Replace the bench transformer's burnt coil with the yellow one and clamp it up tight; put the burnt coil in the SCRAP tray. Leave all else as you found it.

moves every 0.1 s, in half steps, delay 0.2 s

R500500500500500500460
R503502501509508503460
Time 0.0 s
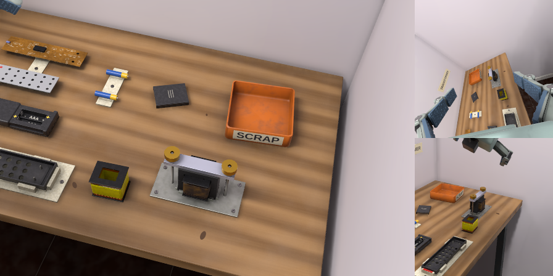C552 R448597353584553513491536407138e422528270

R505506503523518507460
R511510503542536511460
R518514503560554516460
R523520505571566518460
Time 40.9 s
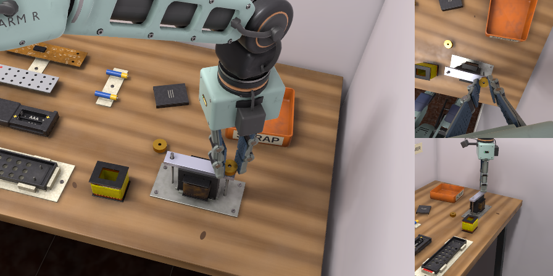C552 R517651363501600500592499540022e453548313

R496500501499388504500
R496500501499388503500
R496500501499388503500
R496500501499390504500
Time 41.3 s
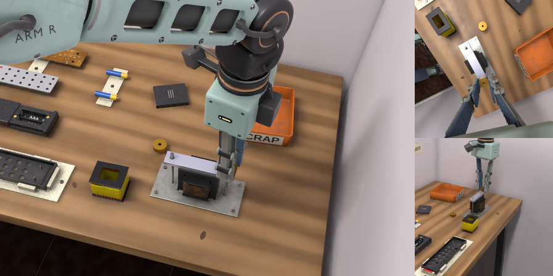C552 R517651363501600500531499595022e457547309

R496500501499390504500
R496500501499390503500
R496500501499390503500
R496500501499390503500
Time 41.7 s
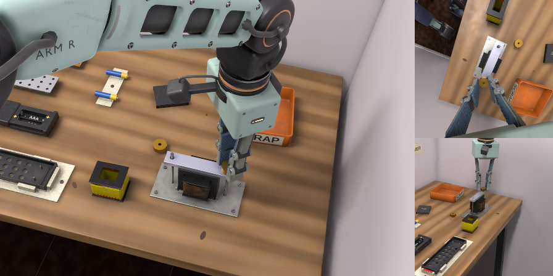C552 R517651363501600500440500580022e462546304

R496500501501388502500
R496500501501388502500
R496500501501390502500
R496500501499388504500
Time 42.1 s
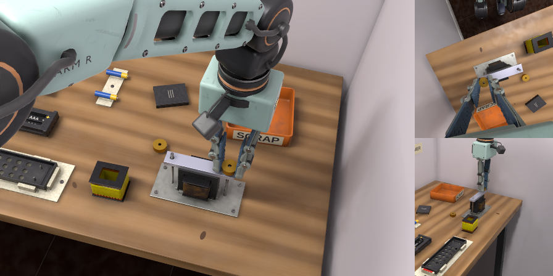C552 R517651363501600500402501519022e465546301

R496500501499390504500
R496500501501390504500
R496500501501390502500
R496500501501388502500
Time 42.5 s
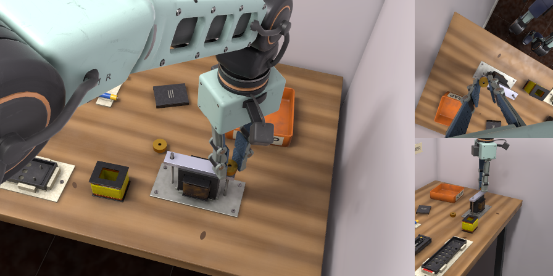C552 R517651363501600500420501440022e469547298

R496500501501388504500
R497500503501396504500
R497500503501436502500
hold
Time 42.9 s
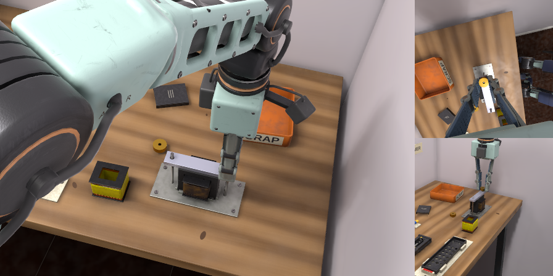C552 R517651362501600500492500400022e474548294

R497500503501496502500
hold
hold
R500500500500500500500
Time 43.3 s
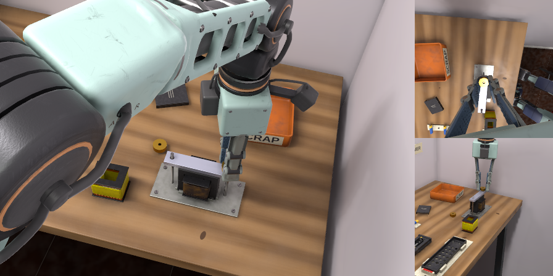C552 R517651362501600500511500401022e476548292

hold
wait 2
R500500500500502500510
R500500500500500500509
R500500500500500500500
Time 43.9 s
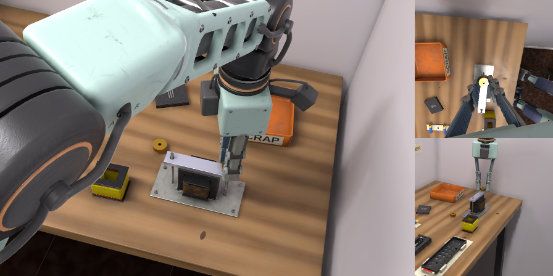C552 R517651362501600500511500401022e476548292

R500500500
R500500500500504500500
R498500501500540500500
R496500501500584500500
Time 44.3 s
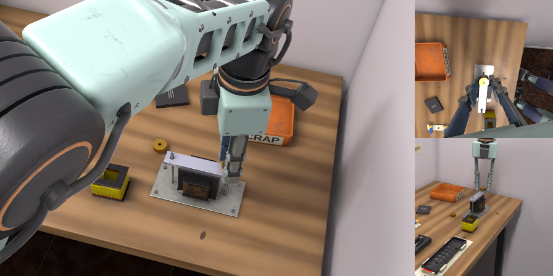C552 R517650362501600500511500401031e476548292

R497500503500606500500
R500500500500610500500
R502500499500612500500
R500500500498610501500
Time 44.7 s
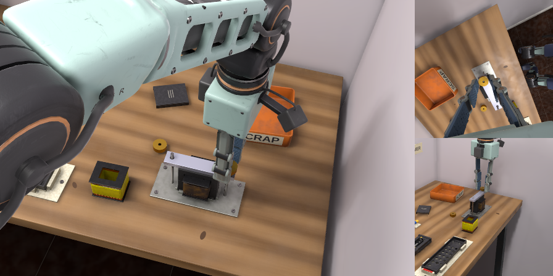C552 R517651363500600500441500419031e471547296

R500500500498612501500
R500500500499610498500
R500500500499610498500
R500500500500610500500
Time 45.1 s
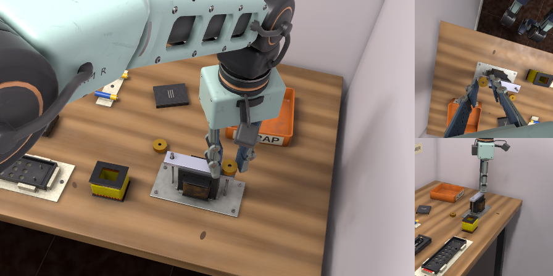C552 R517650363500600500402500480031e468547299

R500500500500612500500
R499500498499612498500
R500500500497608499500
R500500500500610500500
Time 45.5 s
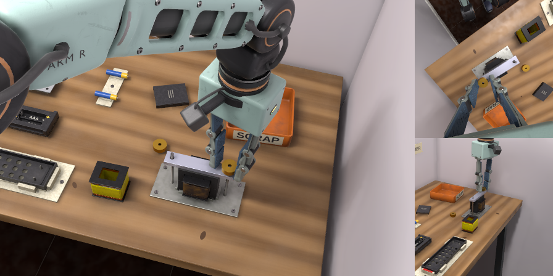C552 R517651363500600500427500568031e462546303

R500502500500612500500
R499500498499612498500
R500500500499610498500
R500500500500610500500
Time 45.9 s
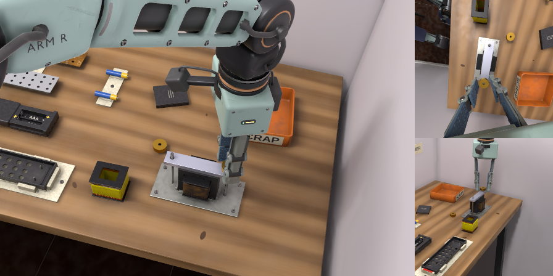C552 R517651363500600500502500600031e458546307

R502500499500612500500
R502500499499610498500
R500500500499610498500
R500500500499610498500
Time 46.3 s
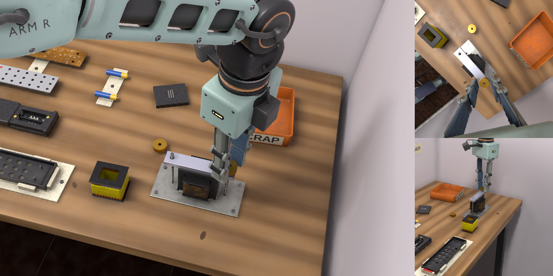C552 R517651363500600500576500565031e454548312

R500500500500610500500
R500500500500612500500e486508515
R500500500499612498500
R500500500499608498488
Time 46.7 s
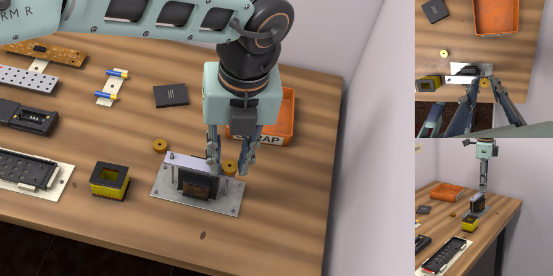C552 R517651363500600500600500497031e451549315

R502500499500572500500
R503500497
R501500497500468500500
R501500497500416500500
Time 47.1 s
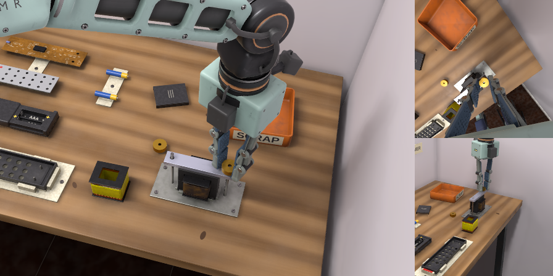C552 R517651363500600501578501438023e448551318

R501500497498392501500
R501500497498390501495
R501500497501388502500
R501500497501388502500
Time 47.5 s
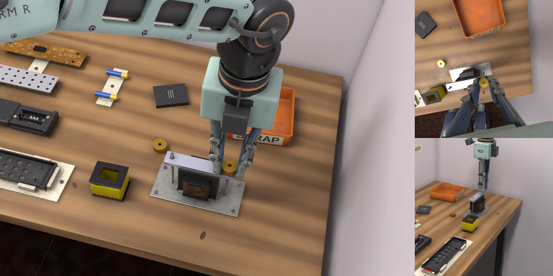C552 R517650363500600500600500504022e451549315

R499502498501388502500
R499502498499388503500
R499502498499388503500
R499502498499390503500
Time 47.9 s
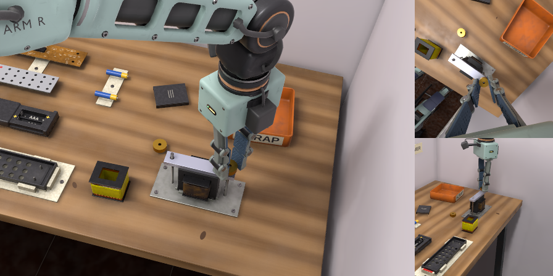C552 R517650363501600500570499571022e454547311

R499502498499388503500
R499502498499390503500
R499502498499390503500
R499502498499390503500
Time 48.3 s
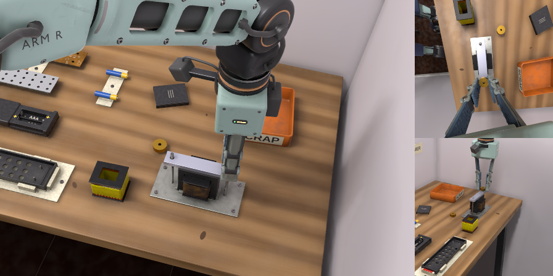C552 R517650363501600500483500599022e460546306

R499502498499388503500
R499502498501388502500
R499502498501390502500
R499502498499390503500
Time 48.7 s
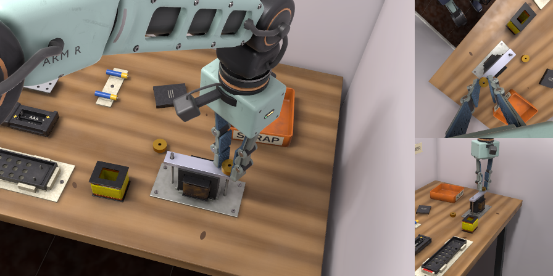C552 R517650363501600500415500553022e464546302

R499502498499390503500
R499502498501388502500
R499502498501388502500
R499502498501390502500
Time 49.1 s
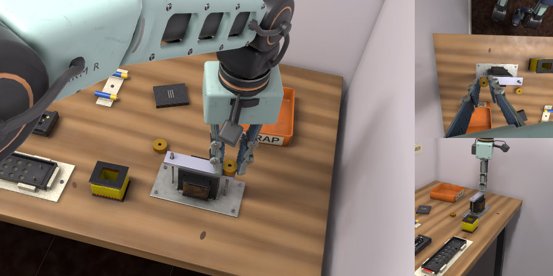C552 R517650363501600500402501481022e467546300

R497502499501388502500
R497500499499390503500
R498500501501390502500
R498500501501392502500
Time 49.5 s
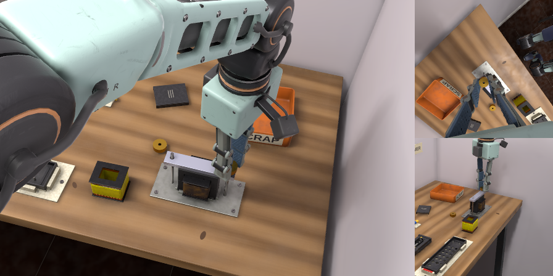C552 R517650362500600500449501414022e471547296

R498500501500428500500
R498500501500470500500
hold
hold
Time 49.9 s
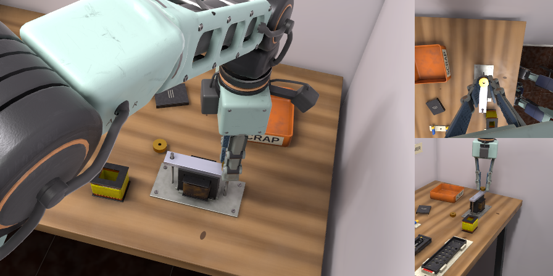C552 R517650362500600500510500400022e475548293

R498500501500502500510
R498500501500502500508
hold
hold
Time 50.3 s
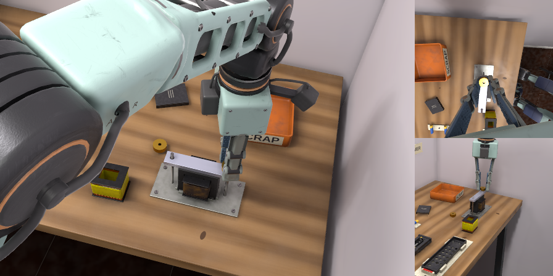C552 R517650362500600500510500401029e475548293

R502500499500502500500
R502500499500538500500
R500500500500582500500
R500500500500606500500
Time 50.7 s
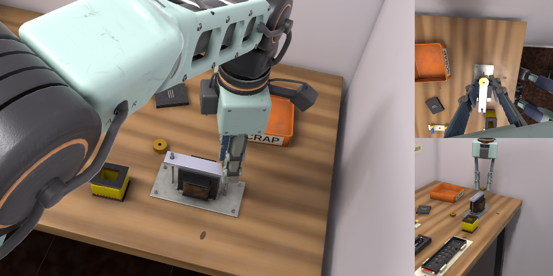C552 R517650362500600500499500400030e474548293

R500500500500612500500
R502500499499610498500
R500500500497610499500
R500500500498612501500
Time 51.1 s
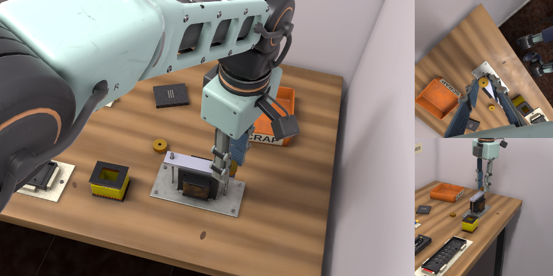C552 R517650362500600500426501433030e470547297

R500500500500612500500
R500500500499610498500
R500500500499610498500
R500500500500610500500
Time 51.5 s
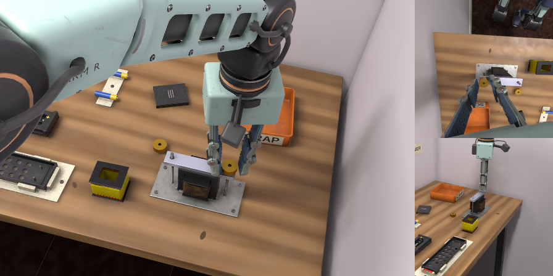C552 R517650362500600500400500501030e467546300

R501500497500610500500
R500500500499612498500
R500500500499612498500
R500500500500610500500
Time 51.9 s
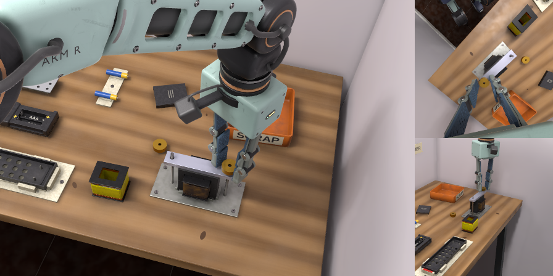C552 R517650362500600500442500582031e461546304

R501500497500612500500
R500500500497612499500
R500502500497610499500e488504515
R500502500499610498500
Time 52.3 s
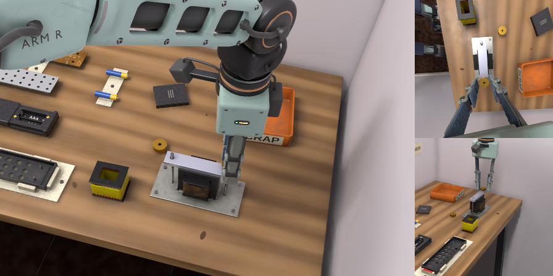C552 R517650362500600500513500599030e458547307

R501500497501612497500
R500500500501612497500
R500500500500610500500
R500500500500610500500
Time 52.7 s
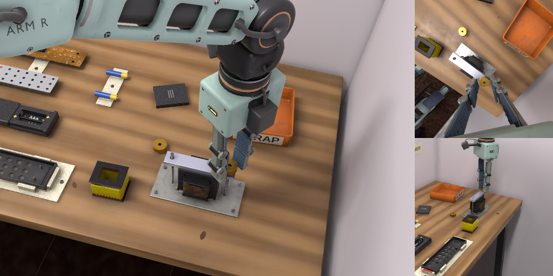C552 R517650362500600500588500547030e454548312

R500500500499610498500
R500500500499610498500
R500500500499608498488
R500500500500574500500
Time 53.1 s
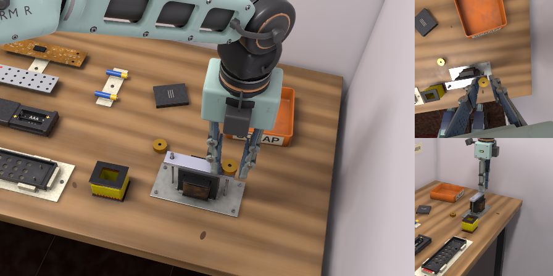C552 R517650362500600500597500476030e451549315

R500498500500530500500
hold
hold
hold
